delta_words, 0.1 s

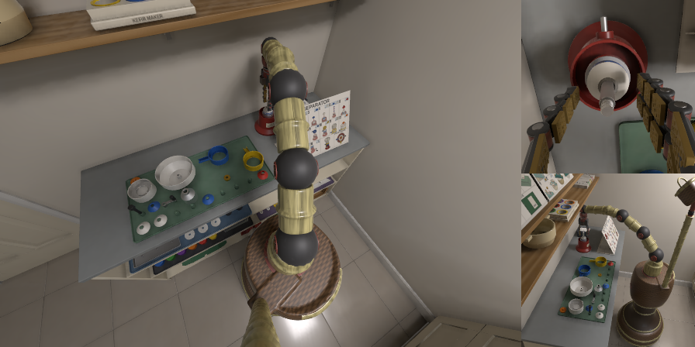R 44 638 871, 0 100 0, 44 0 -90, 70. Base. Camera 821, 0 85 53, 100 0 0

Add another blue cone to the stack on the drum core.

R left 11 up 8 near 19 cw 5
